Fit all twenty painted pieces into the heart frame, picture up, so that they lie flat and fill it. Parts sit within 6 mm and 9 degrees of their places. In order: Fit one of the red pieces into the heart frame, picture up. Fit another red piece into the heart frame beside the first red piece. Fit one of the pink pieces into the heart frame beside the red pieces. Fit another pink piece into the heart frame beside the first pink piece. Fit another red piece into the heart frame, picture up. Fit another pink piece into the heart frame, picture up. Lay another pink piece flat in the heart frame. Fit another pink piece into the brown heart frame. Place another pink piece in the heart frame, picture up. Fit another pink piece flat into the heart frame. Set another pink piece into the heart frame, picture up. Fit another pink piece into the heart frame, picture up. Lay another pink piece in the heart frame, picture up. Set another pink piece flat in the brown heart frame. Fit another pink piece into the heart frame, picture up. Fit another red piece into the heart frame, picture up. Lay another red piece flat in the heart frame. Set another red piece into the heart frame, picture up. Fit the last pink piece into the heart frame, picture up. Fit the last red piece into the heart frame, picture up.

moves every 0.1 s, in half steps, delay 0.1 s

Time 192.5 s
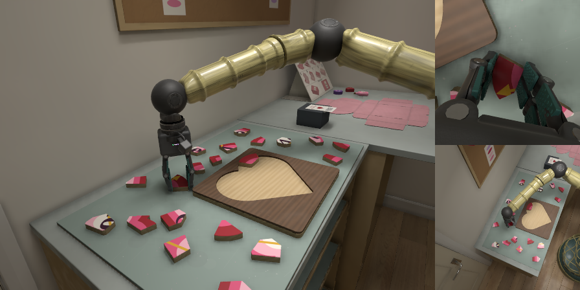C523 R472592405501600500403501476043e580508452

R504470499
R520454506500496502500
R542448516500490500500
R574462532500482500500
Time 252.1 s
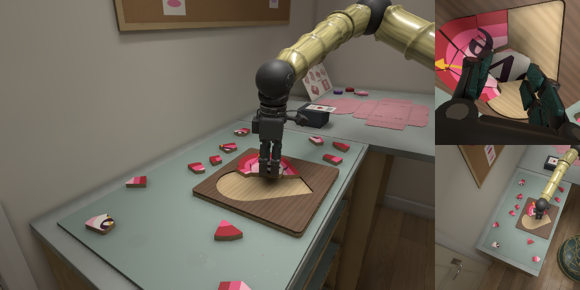C523 R535582406502599510474510404055e622492476

hold
hold
R500506500
R500512500498498500500
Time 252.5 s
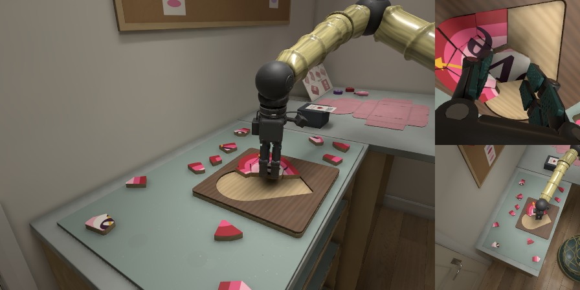C523 R535583406501599510475510404055e622492476

R500514500
R500510500500500500500
R500508500
R500508502
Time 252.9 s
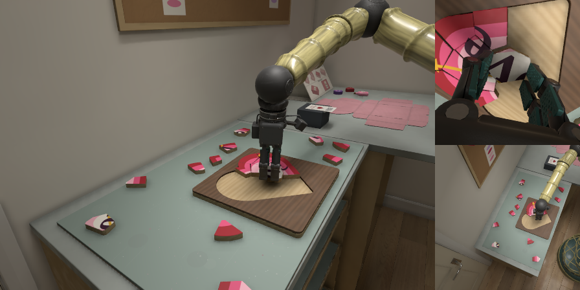C523 R535585406501600509476509403055e621494477

R500508502
R500506502
R500506502
R500506502
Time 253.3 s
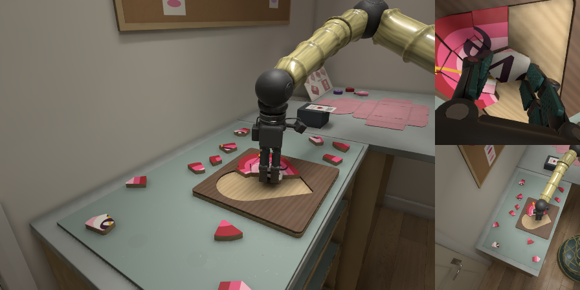C523 R535587406501600509476510403055e621494477

hold
hold
hold
R502500500500500500510
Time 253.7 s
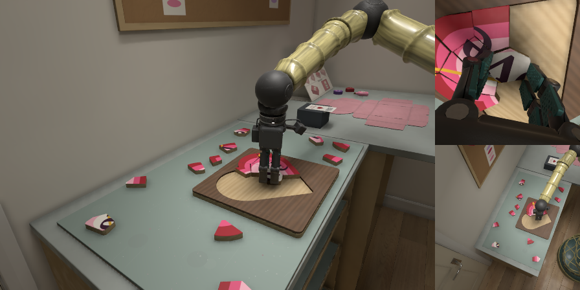C523 R535588407501600509476510403055e621495477

R502500500500500500508
hold
hold
R500494498
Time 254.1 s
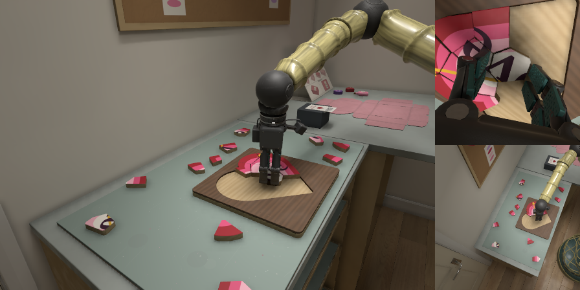C523 R535588407501600509476509403063e622495477

R500484500
R495478485
R485480456500502500500
R473488424498502500500
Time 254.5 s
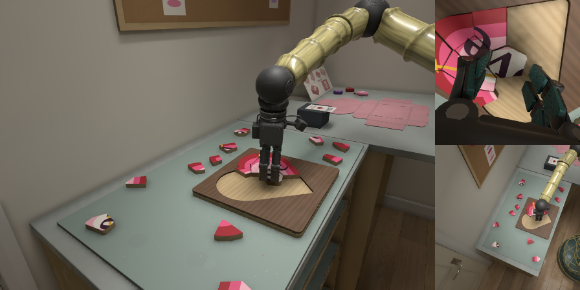C523 R535585404501600509476509403063e621493476

R464496399498502500500
R461498385498504500490
R461498385496504501500
R460500384494504501500
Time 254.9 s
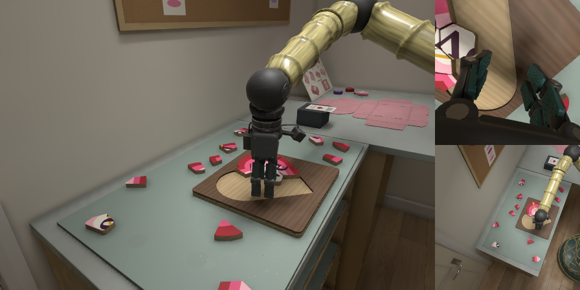C523 R527584382502600508473508404053e605489465

R460500384496504501500
R460500384496506501500
R460500384495506503500
R461500387495504503500
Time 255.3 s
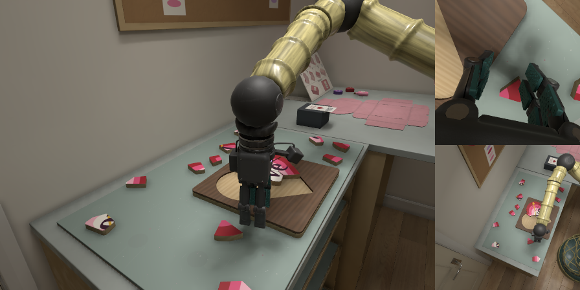C523 R518584356501600505469505405053e587488449

R463500395496504501500
R467500405496504501500
R471500414495504503500
R476502431
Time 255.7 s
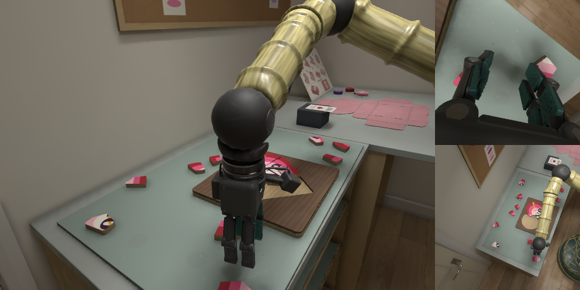C523 R510584334501600503466503406053e573489431

R481506445496504501500
R485510456
R490514469
R495514485498500502500
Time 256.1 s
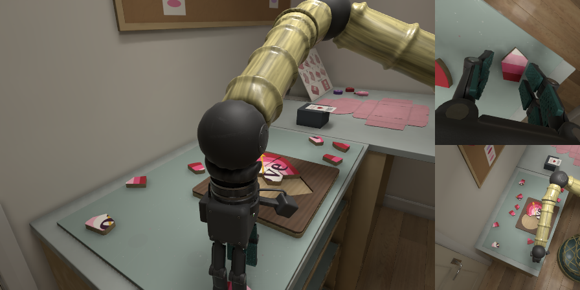C523 R506585322501600501464501407053e566492422

R497510495
R498506498
hold
hold
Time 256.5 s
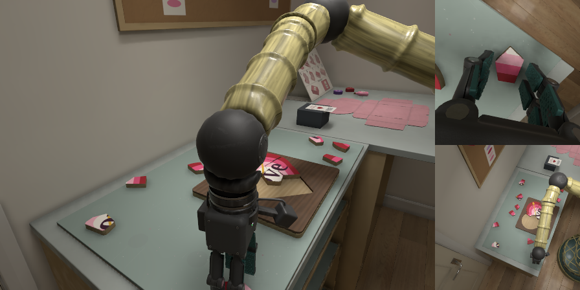C523 R506587321500600500464500407053e565493420

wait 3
R502500500
R502500502
R500500502
hold
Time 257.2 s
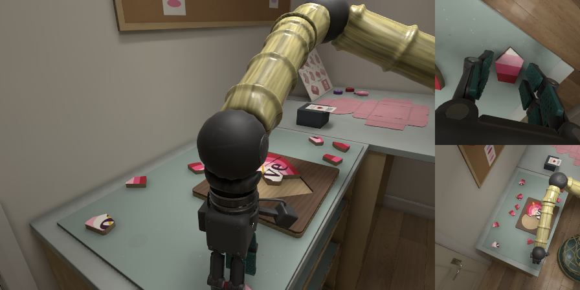C523 R506587321500600500464500407053e565493420

hold
hold
R500508498
R500518498
R500520500
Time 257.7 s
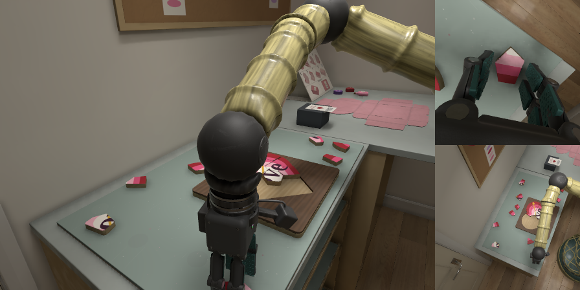C523 R506589321500600500464500407053e565494420

R500514502
R502508500
R502504500500502500482
R500502500
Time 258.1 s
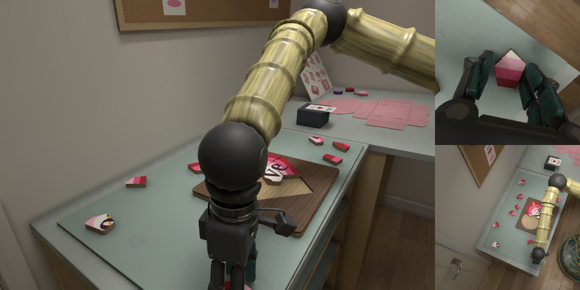C523 R506592321500600500464500407053e564495420

R500500500500500500500
hold
R500498500500500500490
R500486500500500500490
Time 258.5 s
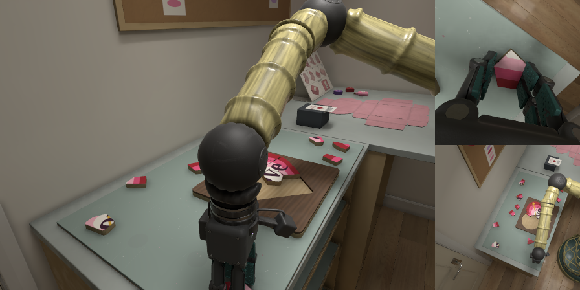C523 R506592321500600500464500407044e564495420

R502470502500502500500
R509454516500514500500
R519446535502530500500
R534458558502550500500
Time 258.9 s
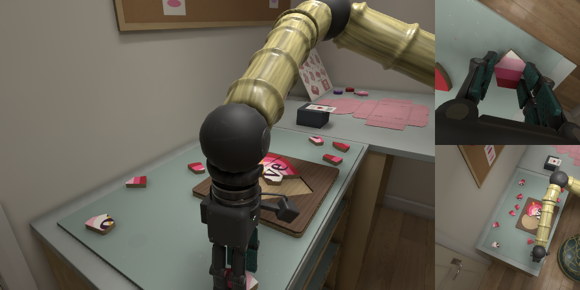C523 R507584323500600500457500410043e566492422

R546476578502566500500e562442547
R550490588504578501500
R551496592504586501500
R553500589504588501500
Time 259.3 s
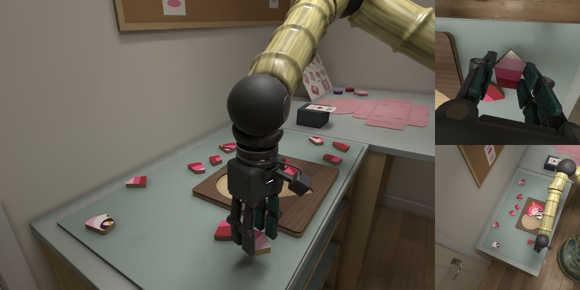C523 R517580341499600503417501444043e579479431

R553500589504590501500
R551498590505590503500e575442526
R550498588505588505500e575442520
R551498590505590505500e579446517
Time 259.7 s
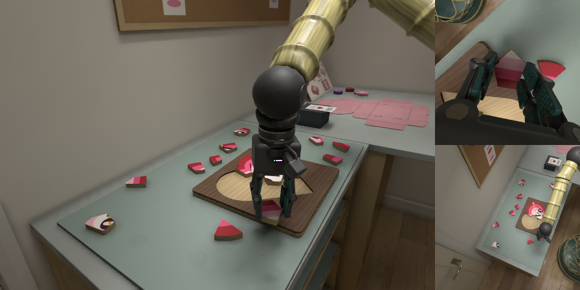C523 R528580361500600506400499509043e595468439

R551500590505588505500e576450511
R551500590505590505500e577452509
R550498586505588507500e574454504
R546498578505582507500e567456497
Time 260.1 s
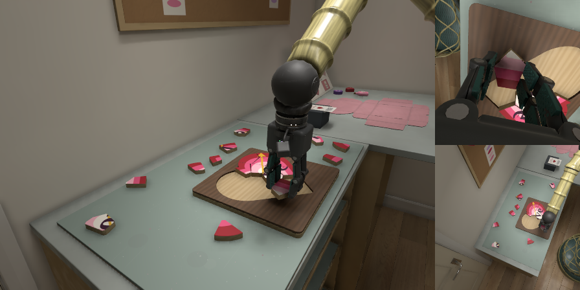C523 R540580381500600509429494570043e613457443

R540500569504576507500e557460491
R532504557503566505500
R525504546503554505500
R519506535503540504500
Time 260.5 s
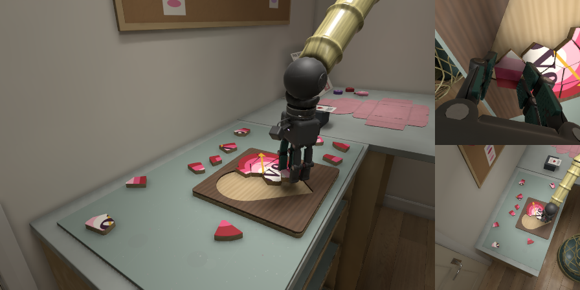C523 R548580395500599511476489596043e626449442

R513508524503528504500
R507510513502516502500
R501508504502508500500
R500504500
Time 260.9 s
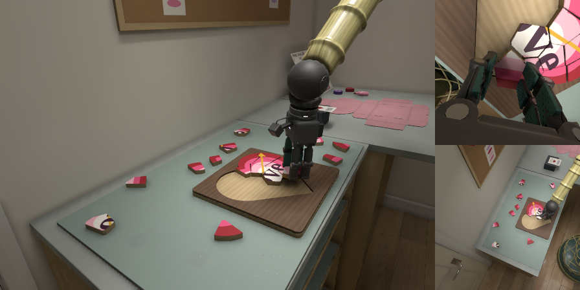C523 R551582400500599512495488599043e629446440

hold
hold
R500506500
R500512500500500502500
R500512500
